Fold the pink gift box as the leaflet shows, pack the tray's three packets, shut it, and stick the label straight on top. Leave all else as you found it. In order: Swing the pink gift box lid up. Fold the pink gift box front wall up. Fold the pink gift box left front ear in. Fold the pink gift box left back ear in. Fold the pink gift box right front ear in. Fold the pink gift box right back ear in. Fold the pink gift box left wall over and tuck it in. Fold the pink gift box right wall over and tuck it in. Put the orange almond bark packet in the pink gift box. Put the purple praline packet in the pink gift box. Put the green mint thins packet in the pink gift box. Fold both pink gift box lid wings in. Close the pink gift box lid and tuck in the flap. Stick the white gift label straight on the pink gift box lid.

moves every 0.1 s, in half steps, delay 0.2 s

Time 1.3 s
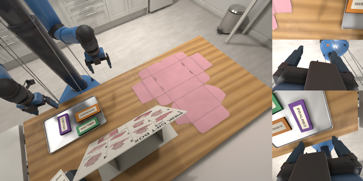C561 R371653310500600500406500467094e307602357 L441643368500600500406500467094e380609414

hold
B500501500
B500505501
B501510502
B501515502
B502520503
B502525504
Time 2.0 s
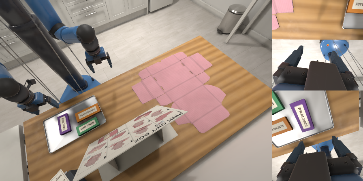C561 R373653311500600500406500467094e309602358 L442643369500600500406500467094e382609415

B502529504
B502533504
B503537505
B503540506
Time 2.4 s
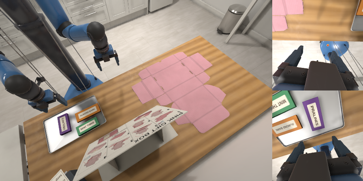C561 R385653314500600500406500466094e320602361 L453643373500600500406500466094e392609418

B503544507
B503548507
B504551508
B504553508
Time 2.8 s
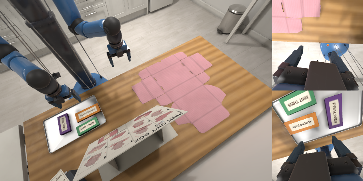C561 R403653320500600500407500464094e338602365 L471643380500600500407500464094e409609424

B504555508
B504557508
B504558509
B504559509
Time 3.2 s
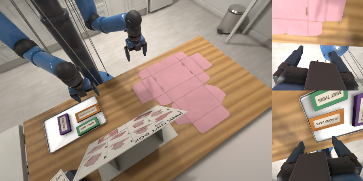C561 R429653329500600500408500462094e362602372 L495643390500600500408500462094e432609433

B504560509
B504561509
B504560509
B504559509
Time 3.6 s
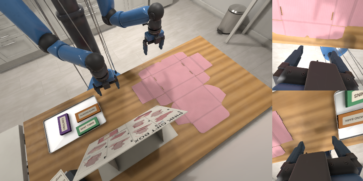C561 R456653339500600500409500459094e389602380 L521643402500600500409500459094e457609443

B504558509
B504557508
B504555508
B504553508
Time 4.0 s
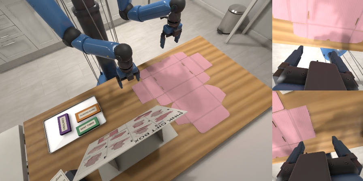C561 R484653350500600500410500456094e415602389 L547643415500600500410500457094e482609454

B504551508
B504548507
B503544506
B503541506
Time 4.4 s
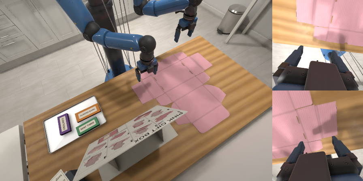C561 R509653360500600500411500454094e439602398 L570643427500600500411500454094e504609464

B503537506
B502533505
B502529504
B502525503
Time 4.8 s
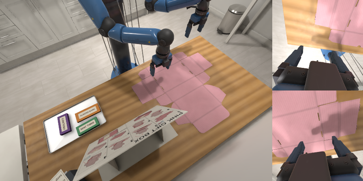C561 R528653369500600500412500453094e457602405 L588643437500600500412500453094e521609472

B502520503
B501515503
B501510502
B500505501
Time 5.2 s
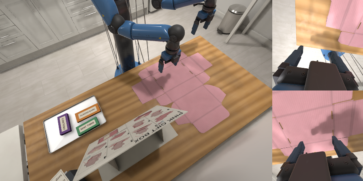C561 R539653374500600500412500452094e468602410 L598644443500600500412500452094e531609478

hold
hold
hold
hold
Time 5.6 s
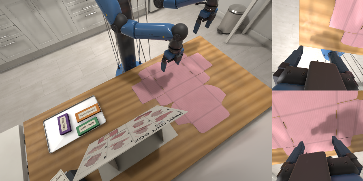C561 R542653375500600500413500451094e471602411 L601644444500600500413500451094e533609479

hold
L501500502
R500494500e500494500 L500494500e500494500
R498486501e500486500 L499486498e500486500
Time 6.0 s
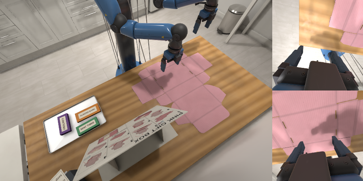C561 R542653375500600500413500451094e471602411 L601643444500600500413500451094e533609479

R500486500e500486500 L499486498e500486500
R500494500 L498494501
hold
hold
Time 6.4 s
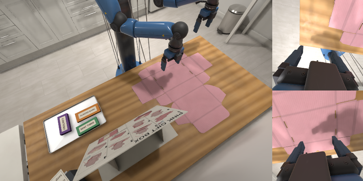C561 R542651375500600500413500451094e471600411 L601641444500600500413500451094e533607479

hold
R495514494482500491500 L505508459493500498495
R490528488465500480500 L510518419488500495490
R486534486457500476500 L512522402486500493500
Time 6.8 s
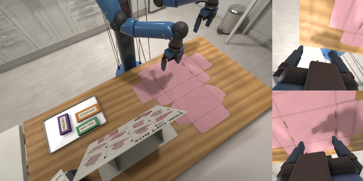C561 R542651375500600500413500451094e471600411 L601641444500600500413500451094e533607479

R487534485454500473500 L514524398484500493484
R487534485454500473500 L514524395482500494500
R487532487453500474500 L514524395482500494490
R488530489453500474500 L514524395482500494500
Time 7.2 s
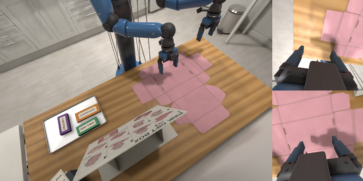C561 R540658372516594470413500451094e456605420 L603646424504599490413499451083e538607476

R488526489460498476500 L514524395484500493495
R493514495477498485500 L514524395484500493500
L514524395481498493495
L515524393481498493500
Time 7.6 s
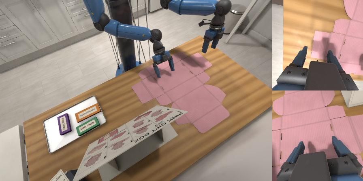C561 R537664370532575442413499451094e443607426 L606652401509597478412497452068e544606469

L514524395482500494494
L514522395482500494500
L514522395484500493495
L514522395484500493500
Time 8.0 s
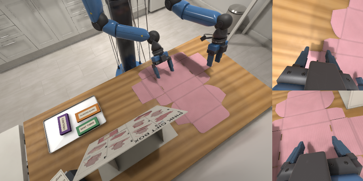C561 R537665370534572440413500451094e441607426 L609657378513593466413495452057e550603459

L512522396482500491495
L512520402484500493500
L511518413485500494500
R500500500 L508510447489500496500
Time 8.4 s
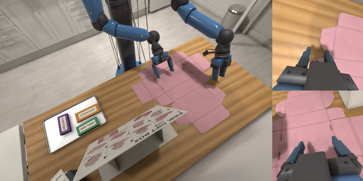C561 R537665370534572440413500451094e441607426 L612663355518588455412494452047e557598445

hold
L500498500
hold
hold
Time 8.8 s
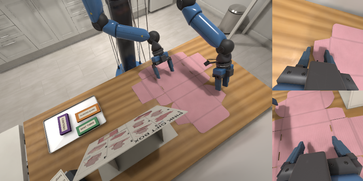C561 R537665369534572440413500451094e441607426 L614666342520584449412493453047e561592437

hold
R497518497 L499508498
R495534497 L497514500
R494532499 L497516500
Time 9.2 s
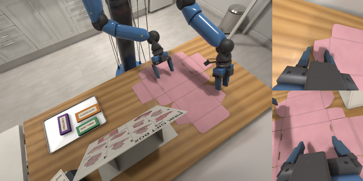C561 R537665370534572440413500451094e441607426 L614665342520583449412493453047e561592437

R496520501 L497514500
R498512501500498500500 L497508500
hold
hold
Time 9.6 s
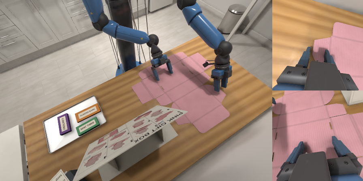C561 R536670369534572439413500451094e442607426 L613668342520583449412493453047e561591435

hold
hold
hold
L502502499
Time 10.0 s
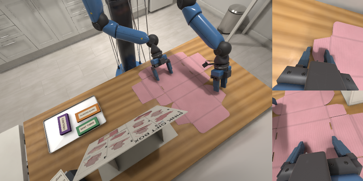C561 R536670369534571439413500451094e442607426 L613669342520583449412493453047e561591435

hold
hold
hold
R516512510 L514500507
R528512518 L523500512
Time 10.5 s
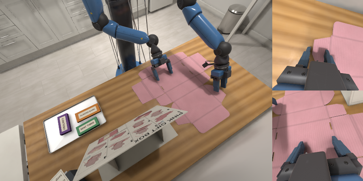C561 R536670369534571439413500451094e442607426 L613669342520583449412493453047e561591435

R524512516501500502500 L518502509
hold
R504512502
hold
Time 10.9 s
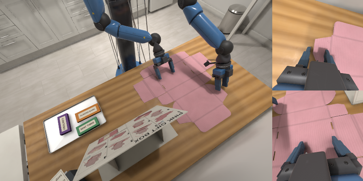C561 R540670372534571439413500451094e445607425 L616669344520583449412493453047e563591436

L500502497
R500516500 L501510492500502500500
R500520500 L498518486
R500524500 L494514487500502500500
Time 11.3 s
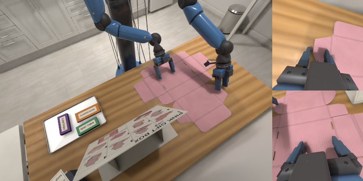C561 R540670372534571439413500451094e445607425 L616669344520583449412493453047e563591436

R500528500 L491508489
L492504491
L492504491
L494502492
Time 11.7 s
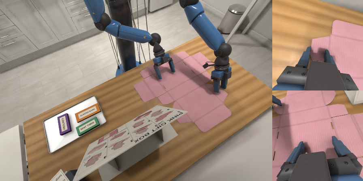C561 R540670372535570438413500451094e446607425 L614671342520583448411493454048e564588432

R500530500 L495502494
L493500495
L493496495
L493492495
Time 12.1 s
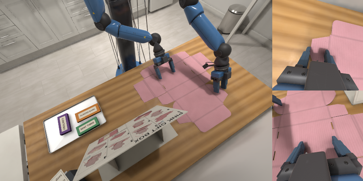C561 R540670372535570438413500451094e445607425 L614671341521583448411494454048e563588432

L492486494
L489484493
L486484493
L485484492
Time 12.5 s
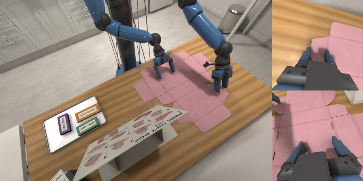C561 R540670372534570438412500452094e446607425 L614667341521583448411494454048e562590434

L482484491
L480486488
L484492490
L503506500
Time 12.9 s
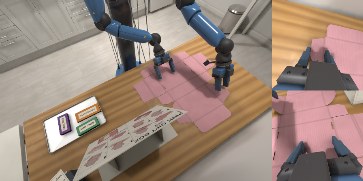C561 R540670372534570438412500452094e446607425 L612662340521583448411494454048e560592435

L525520511
L531532513
L525538508
L513540503
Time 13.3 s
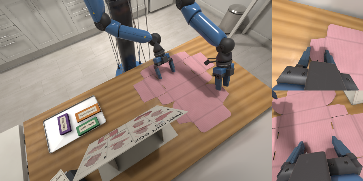C561 R540670372534570438412500452094e446607425 L613663341520583448411493454047e560592436

L504532499
L502520499
hold
hold
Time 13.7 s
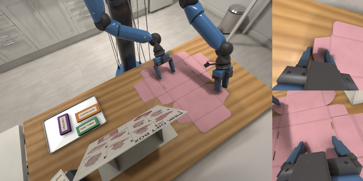C561 R540670372534570438412500452094e446607425 L615670342520583448411493454047e564589433

L503504497
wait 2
L505506496
L506506495
L506506495
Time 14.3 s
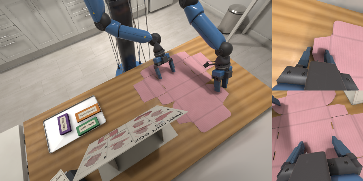C561 R540670372534570438412500452094e446607425 L615670343520583448411493454047e564589433

hold
hold
hold
L501506492
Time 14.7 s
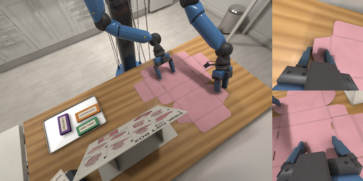C561 R540670372534570438412500452094e446607425 L615670342520583448411493454047e564588432

L497506487501502502500
L494506487
L494506487500502503500
L495498488498502507500
L495486488493504511500
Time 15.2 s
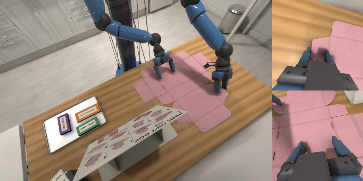C561 R540670372534570438412500452094e446607425 L614670341519583448411492455047e565587431

R500530500 L492476491490506516500
L488472489490508519500
L484470484489508522500
L482474481491506520486
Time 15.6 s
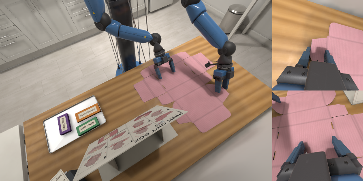C561 R540670372534570437412500452094e446607425 L613667340512582445411484457048e565587432

L482492476504496507500
R499528498 L487510475518488493460
R499524498 L492510481515492493460
R499518498
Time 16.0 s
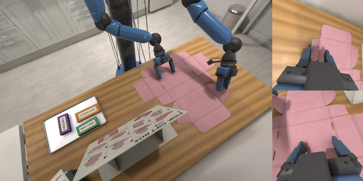C561 R540670372534570437412500452094e446607425 L610661337502581442413473459040e566587432

hold
L503510497
hold
L506512498502498499500
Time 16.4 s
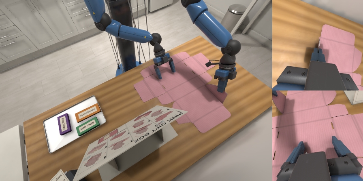C561 R540670372534571438412500452094e446607425 L608661335507585447413478455003e565586429

hold
hold
L495486504504500486500
L485460510507500474500
L474442519508500470500
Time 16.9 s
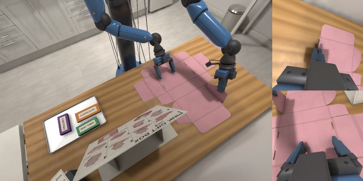C561 R540670372534571438412500452094e446607425 L608661335506585447414478455002e565585429

L466432531508496470500
L461432543507490474500
L458438553505488481500
L459446560499488490500
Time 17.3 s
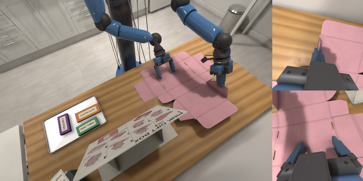C561 R541670372534571438413500451094e446607425 L603650339527582450412500453003e553596439

L460454567495490497500
L461466574491494502500
L459478579490496503500
L457490580490496503500
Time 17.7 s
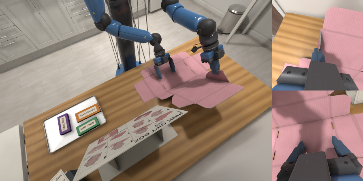C561 R541670372534571439413500451094e446607425 L595637352542576450417510445003e543603455

L456502581490498503500
L456514581488498505500
L457526580488498505500
L459538576488500505500
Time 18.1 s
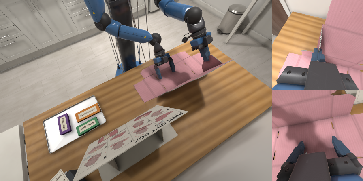C561 R541670372534571439413500451094e446607425 L586633369543569442418504443003e534607476

L462550573489500506500
L464562569491500508500
L469570562489500506500
L472580557489502509500
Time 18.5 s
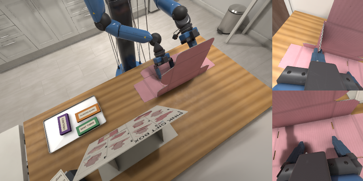C561 R541670372535571439413500451094e446607425 L578637383544561434418499443003e527604500

L477584548492502509500
L484568534495502509500
L493540514
hold
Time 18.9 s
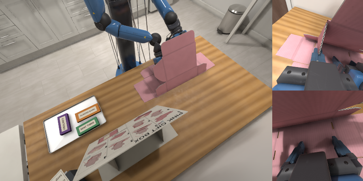C561 R541670372535571438413500451094e446607425 L571649397543553427416493446003e522599514

L499512496504500505500
hold
hold
L511482475513500510500
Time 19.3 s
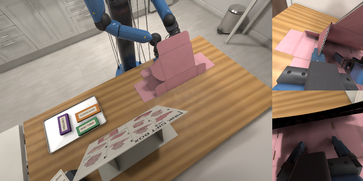C561 R541670372535571438413500451094e446607425 L570655400542552426416491446003e521599515

L523454455527500517500
L528440440528500518500
L530440433527502517500
L535444427526502515500
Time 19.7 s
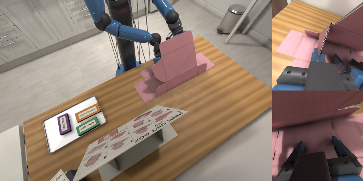C561 R541670372535571438413500451094e446607425 L572650396540562433417492444003e522601510

L540452423524500516500
L540462423523500518500
L538476427524500516500
L536486431521500516500
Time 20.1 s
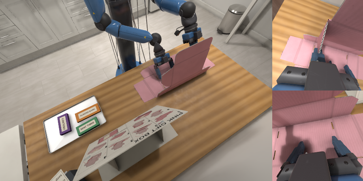C561 R541670372534571438413500451094e446607425 L579638382532580449418496443003e531607484

L533492436518498516500
L528498446514498514500
L522500458510498512525
L512500477
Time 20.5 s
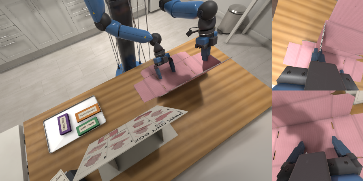C561 R541670372534571439413500451094e446607425 L586634368523591465418499443003e543604458

L504498489497496505500
L500500497
hold
hold
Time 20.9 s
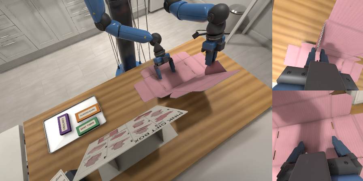C561 R541670372534571439413500451094e446607425 L589634362519594471418499443026e547601449

R497514497 L500498500500502500500
R501498494509502505500 L492476515500506500500
R507480489516506510500 L481458534502512499494
R520478481526506515500 L469478560504528499500
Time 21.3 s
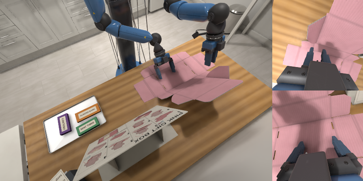C561 R541670372534571439413500451094e446607425 L589633362519594470418498443028e547601449

R529490479537504519500 L458508581506542498488
R532500479544502521500 L455526590507550496500
R533504477545500523500 L455530590507552496486
R533504477543498524500 L456532588507552496500
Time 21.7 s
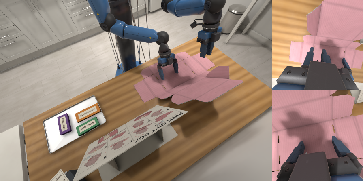C561 R544667368524585453411500455094e456606421 L583629374514594469408500460024e543605459

R529506479541500521500 L456534588507550496500
R517514486530500514500 L455532587507550496500
R508522494518500509500 L452532587509552495490
R502526499509500505500 L447540580511556494500
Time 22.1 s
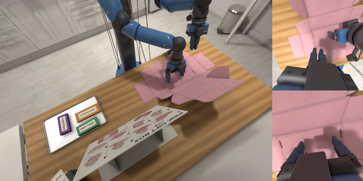C561 R552669363508598483411500454094e476597408 L573636394505595470400504499010e534607478

R500522500505500503500 L444548567511558494500
R499518498504500502500 L442560546515558493500
L441570523518558493500
L443574506519556492500
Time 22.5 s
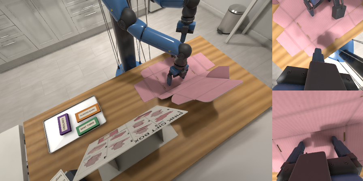C561 R553672362504600493411500454094e483592402 L561644412498597477409507540000e526606493

L443572500519554492500
L444568502519552492500
L452560501515548493500
L472536500509528498500
